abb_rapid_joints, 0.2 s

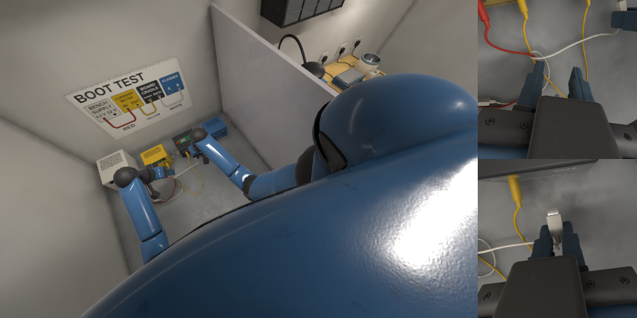R joints -13 14 88 3 -87 10, 560 -91 68, 23 11 -97, 7 -99 -10, 16. L joints -6 6 107 22 -94 -11, 514 83 130, 25 -41 -88, -41 -87 28, 35. Torso joints 733. Base. Camera 83 -35 839, 38 -26 -89, -56 -83 0
T_ROB_R: MoveAbsJ [-13.1,13.6,88.5,3.3,-87.5,10.1], vmax, fine, tool0;
T_ROB_R: g_MoveTo 15.9;
T_ROB_L: MoveAbsJ [-6.3,5.8,106.5,22.2,-93.8,-10.6], vmax, fine, tool0;
T_ROB_L: g_MoveTo 34.9;
Set_torso [732.6];
Set_base [0.0,0.0,0.0];

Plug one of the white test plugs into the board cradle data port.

T_ROB_R: MoveAbsJ [-14.0,14.7,84.4,-2.8,-83.4,13.6], vmax, fine, tool0;
T_ROB_R: g_MoveTo 0.0;
T_ROB_L: MoveAbsJ [-6.9,6.8,105.5,20.0,-95.6,-18.7], vmax, fine, tool0;
Set_base [0.2,0.0,0.0];
